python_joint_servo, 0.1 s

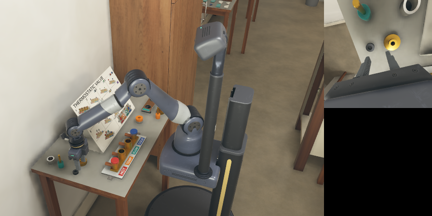R joints -36 50 67 0 63 31, 499 326 50, -1 0 -100, 10 -99 0, 46. Torso joints 485. Base. Camera -205 1280 1218, 25 -77 -59, -95 -32 3
arm.servo_j([-0.637, 0.881, 1.166, 0.003, 1.100, 0.534])
arm.gripper.move(0.046)
torso.move(0.485)
base.move(0.000, 0.000, 0.000)

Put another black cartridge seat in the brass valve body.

arm.servo_j([-0.644, 0.969, 1.045, -0.002, 1.130, 0.523])
